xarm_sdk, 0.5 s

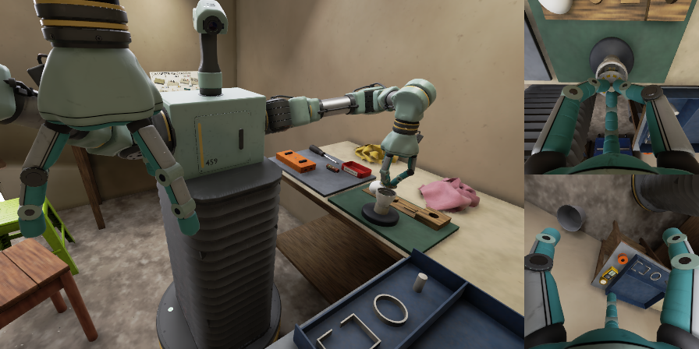R 443 -275 334, 0 0 -100, 0 100 0, 142, tips 0 -82 147, 71 41 147, -71 41 147. L 376 402 142, 0 0 -100, 87 49 0, 7, tips 0 11 146, 10 -6 146, -10 -6 146. Base. Camera 715 -288 489, -74 50 -46, 55 83 3
right.set_servo_cartesian([442.6, -275.4, 334.0, 180.0, -0.1, -180.0])
right.set_gripper_position(850)
right.move_thumb(0.0, -81.8, 146.7)
right.move_index(70.7, 40.8, 146.7)
right.move_middle(-70.7, 40.8, 146.7)
left.set_servo_cartesian([376.0, 402.2, 142.4, 179.9, 0.0, 119.4])
left.set_gripper_position(41)
left.move_thumb(0.0, 10.9, 146.3)
left.move_index(9.7, -6.0, 146.0)
left.move_middle(-10.2, -5.9, 146.2)
base.move(0.0, 0.0, 0.0)

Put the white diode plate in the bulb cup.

right.set_servo_cartesian([442.6, -275.0, 334.0, 180.0, -0.1, -180.0])
left.set_servo_cartesian([376.0, 403.5, 122.7, 183.1, 6.0, 119.4])
left.set_gripper_position(0)
left.move_thumb(0.0, 3.3, 142.4)
left.move_index(0.1, -0.1, 140.3)
left.move_middle(-0.1, 0.8, 140.3)
base.move(0.1, 0.0, 0.0)
